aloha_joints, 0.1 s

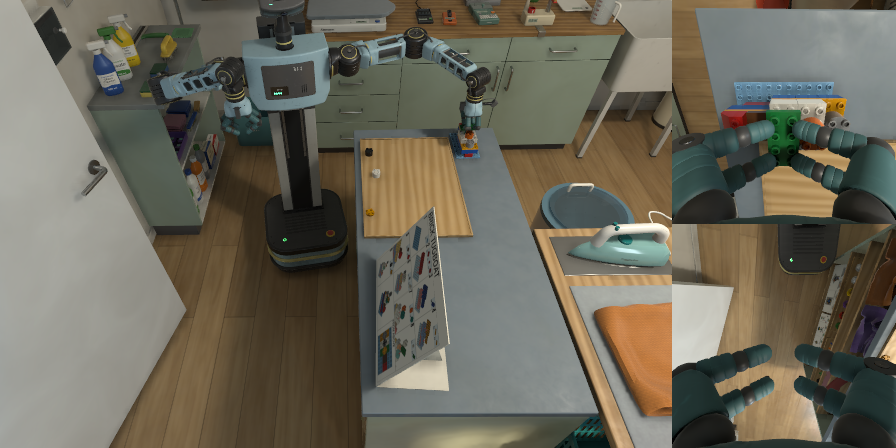R joints 109 47 -78 105 111 -111 -27, 415 -179 1145, 0 0 -100, 0 100 0, 19, tips 19 -18 109, 19 17 109, -19 17 109, -19 -17 109. L joints 65 104 -73 76 -84 83 -37, 293 682 948, 0 3 -100, 99 -17 -1, 14, tips 19 15 108, 19 -16 108, -19 -15 108, -19 15 108. Torso joints 685. Base. Camera 1659 -49 2037, -66 9 -75, 16 99 -3
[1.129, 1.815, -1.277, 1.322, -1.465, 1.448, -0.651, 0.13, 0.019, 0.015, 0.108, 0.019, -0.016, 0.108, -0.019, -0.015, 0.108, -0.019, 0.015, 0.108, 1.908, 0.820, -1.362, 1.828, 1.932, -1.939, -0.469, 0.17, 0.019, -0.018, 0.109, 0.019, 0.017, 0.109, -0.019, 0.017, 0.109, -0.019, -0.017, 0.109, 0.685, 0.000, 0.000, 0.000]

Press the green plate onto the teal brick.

[1.128, 1.815, -1.275, 1.321, -1.464, 1.451, -0.653, 0.00, 0.019, 0.011, 0.107, 0.019, -0.009, 0.105, -0.019, -0.009, 0.105, -0.019, 0.009, 0.105, 1.908, 0.820, -1.362, 1.830, 1.933, -1.939, -0.468, 0.17, 0.019, -0.018, 0.109, 0.019, 0.017, 0.109, -0.019, 0.017, 0.109, -0.019, -0.018, 0.109, 0.685, 0.000, 0.000, 0.000]
